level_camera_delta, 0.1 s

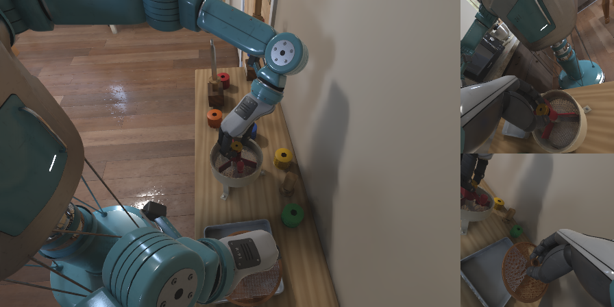R 23 433 86, -1 100 0, 95 1 33, 14, tips 15 32 124, 23 60 125, 6 61 124. L 12 450 342, 0 100 0, 76 0 65, 24, tips 16 -27 124, 25 -66 126, 5 -65 124. Base. Camera 586, -1 81 58, 100 1 0

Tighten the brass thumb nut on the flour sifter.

R500499500500500500486t500508498i499495498m500496498 L500500502500455500510t499504500i499495500m500495500 B500500500
